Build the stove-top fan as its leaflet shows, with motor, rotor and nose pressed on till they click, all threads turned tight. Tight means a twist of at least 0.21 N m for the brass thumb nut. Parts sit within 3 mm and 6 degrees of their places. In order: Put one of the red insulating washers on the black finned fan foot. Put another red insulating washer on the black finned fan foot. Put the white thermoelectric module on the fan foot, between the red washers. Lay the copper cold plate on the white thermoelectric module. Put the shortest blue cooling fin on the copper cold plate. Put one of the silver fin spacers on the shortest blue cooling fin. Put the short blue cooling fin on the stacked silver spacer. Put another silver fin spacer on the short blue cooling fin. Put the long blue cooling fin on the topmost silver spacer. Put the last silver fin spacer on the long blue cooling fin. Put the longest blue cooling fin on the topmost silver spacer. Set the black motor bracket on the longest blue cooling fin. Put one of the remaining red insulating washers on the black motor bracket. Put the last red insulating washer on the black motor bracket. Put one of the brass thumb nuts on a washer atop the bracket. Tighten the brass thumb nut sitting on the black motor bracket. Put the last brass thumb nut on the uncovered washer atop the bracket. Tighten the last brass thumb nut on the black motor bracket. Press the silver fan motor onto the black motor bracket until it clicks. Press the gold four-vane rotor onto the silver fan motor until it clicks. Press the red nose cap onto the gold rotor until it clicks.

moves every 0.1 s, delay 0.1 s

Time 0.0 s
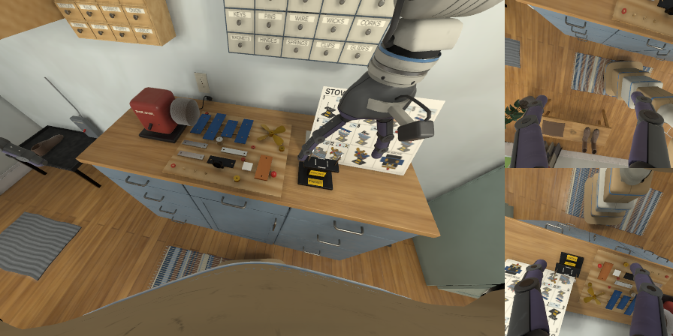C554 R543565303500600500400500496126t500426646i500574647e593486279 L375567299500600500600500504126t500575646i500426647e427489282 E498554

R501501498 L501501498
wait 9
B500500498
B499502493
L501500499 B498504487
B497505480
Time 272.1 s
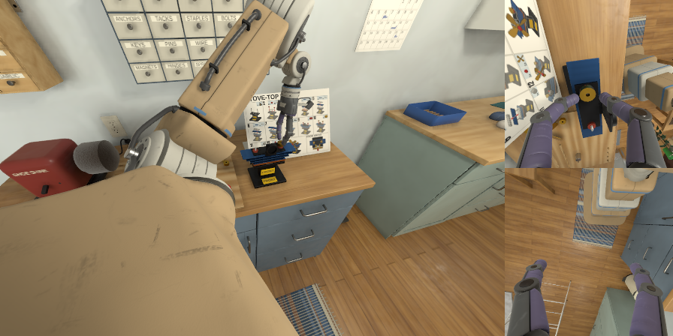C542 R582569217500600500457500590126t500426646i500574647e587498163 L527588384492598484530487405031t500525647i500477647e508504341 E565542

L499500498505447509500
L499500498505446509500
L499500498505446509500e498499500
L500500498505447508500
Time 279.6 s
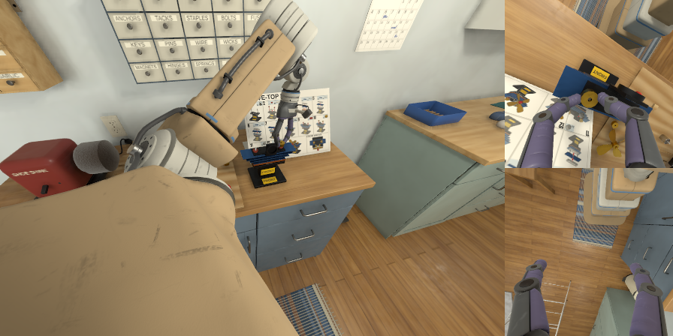C542 R582569217500600500457500590126t500426646i500574647e587498163 L527591384492598484432483429023t500521647i500481646e512511343 E565542

L498492497501487502500
L498493498502475504500
L499496498503468505500
L499499498503463506500i500499501
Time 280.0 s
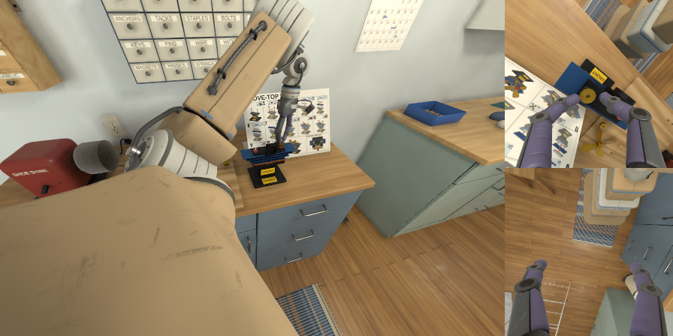C542 R582569217500600500457500590126t500426646i500574647e587498163 L527588384492598484453482414030t500525647i500478646e510508343 E565542

L499500498504457507500i500498501
L499501498504450509500
L499500498505446509500t500500499
L499500498505446509500
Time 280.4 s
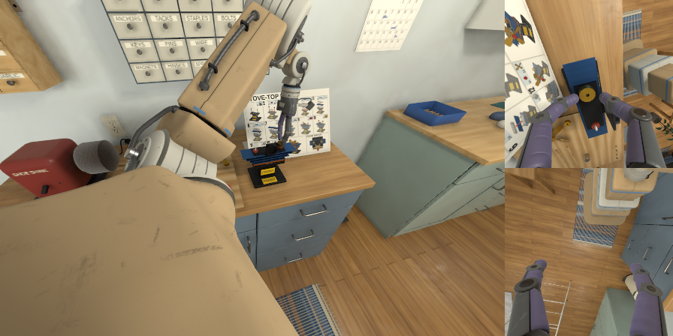C542 R582569217500600500457500590126t500426646i500574647e587498163 L527588384492598483520485403031t500525647i500476647e508505342 E565542

L499500498505446509500
L499500498505446509500
L499500498505445509500
L500500498505446509500e498497499
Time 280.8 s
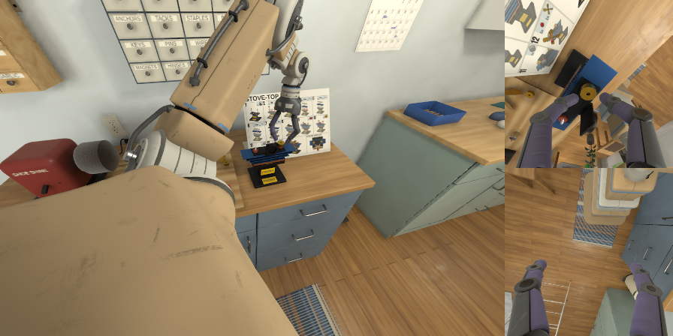C542 R582569217500600500457500590126t500426646i500574647e587498163 L526588384492598483580496440032t500525646i500476647e505502341 E565542

L500500498505447509500
L499500499505446509500e501501500
L499500498505445509500
L499501498505446509500e501501500
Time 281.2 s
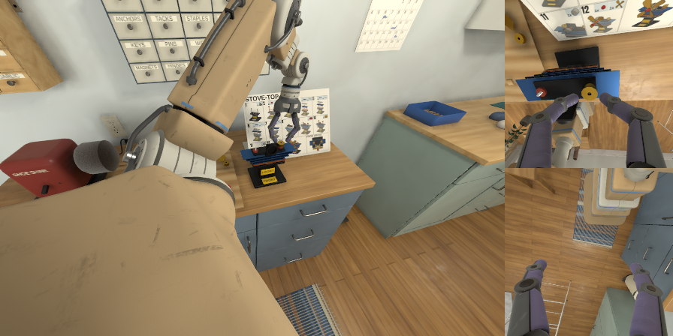C542 R582569217500600500457500590126t500426646i500574647e587498163 L527588384492598483598511517032t500525646i500476647e505501341 E565542

L499500498504446509500
L500500498504446509500e501502501
L499500498505446509500
L499501498505446509500e501501501
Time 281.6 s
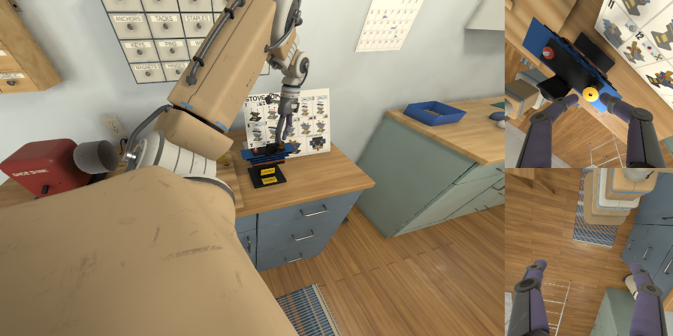C542 R582569217500600500457500590126t500426646i500574647e587498163 L527588384492598484551518584032t500525646i500476647e505501340 E565542

L500502498504447509500
L500504499504448509500e501504502
L499506498504454507500e503505502
L499507498503464506500e504505502
